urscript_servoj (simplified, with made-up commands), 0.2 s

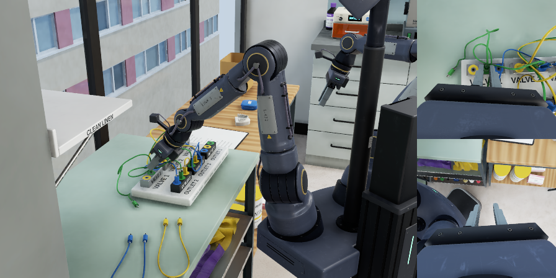R joints -22 -18 -15 113 -11 70 -38, 332 -239 212, 26 26 -93, 71 -71 0, 30. L joints -54 19 -80 119 -12 12 15, 457 389 90, 54 29 -79, 48 -88 0, 12. Torso joints 411. Base. Camera -786 1046 788, 75 -53 -40, -58 -82 -1
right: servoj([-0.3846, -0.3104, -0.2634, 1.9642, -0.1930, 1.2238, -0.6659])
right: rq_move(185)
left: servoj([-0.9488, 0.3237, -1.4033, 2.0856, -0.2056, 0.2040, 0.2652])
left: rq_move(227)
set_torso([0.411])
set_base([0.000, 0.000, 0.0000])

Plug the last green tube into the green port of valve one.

left: servoj([-0.9215, 0.3297, -1.3805, 2.0916, -0.2021, 0.1896, 0.2630])
left: rq_move(254)
set_base([0.000, 0.000, 0.0002])
